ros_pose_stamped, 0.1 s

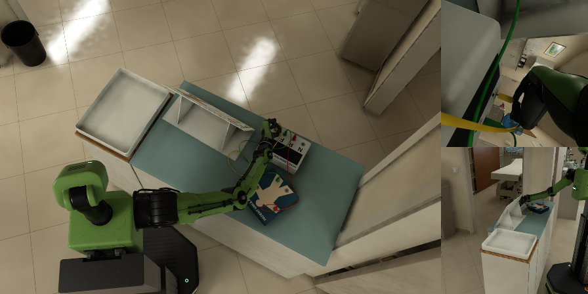R 529 -678 935, 47 -84 -28, 88 48 4, 0, tips 14 38 106, 19 52 108, 7 45 63, -10 43 56. Base. Camera -233 -281 2526, 39 -7 -92, -9 -100 3
pose: {position: {x: 0.5287, y: -0.6778, z: 0.9355}, orientation: {x: 0.419, y: 0.682, z: -0.294, w: 0.522}}
gripper: {position: 0.0000}
thumb: {thumb_x: 0.0145, thumb_y: 0.0385, thumb_z: 0.1058}
index: {index_x: 0.0191, index_y: 0.0522, index_z: 0.1077}
middle: {middle_x: 0.0067, middle_y: 0.0449, middle_z: 0.0627}
ring: {ring_x: -0.0104, ring_y: 0.0429, ring_z: 0.0556}
base: {forward: 0.0000, left: 0.0000, turn_left: 0.000}

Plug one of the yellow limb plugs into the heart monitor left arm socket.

pose: {position: {x: 0.5244, y: -0.6771, z: 0.9270}, orientation: {x: 0.422, y: 0.685, z: -0.297, w: 0.515}}
thumb: {thumb_x: 0.0206, thumb_y: 0.0591, thumb_z: 0.0920}
index: {index_x: 0.0240, index_y: 0.0324, index_z: 0.0922}
middle: {middle_x: 0.0067, middle_y: 0.0450, middle_z: 0.0627}
ring: {ring_x: -0.0104, ring_y: 0.0425, ring_z: 0.0558}
